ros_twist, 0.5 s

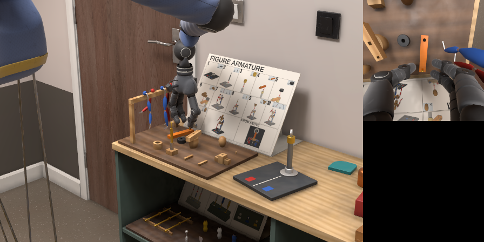R 850 -83 67, 1 0 -100, 28 96 0, 36, tips 0 -30 177, 15 29 178, -15 28 178. Base. Camera -770 -1289 825, 75 56 -35, 60 -80 -1

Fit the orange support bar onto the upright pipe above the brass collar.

twist: {linear: {x: 0.000, y: -0.003, z: -0.046}, angular: {x: 0.00, y: 0.00, z: 0.00}}
gripper: {position: 0.013}
thumb: {thumb_x: 0.000, thumb_y: 0.035, thumb_z: -0.011}
index: {index_x: 0.000, index_y: -0.027, index_z: -0.007}
middle: {middle_x: 0.000, middle_y: -0.029, middle_z: -0.008}
cmd_vel: {linear: {x: 0.000, y: 0.000}, angular: {z: 0.000}}
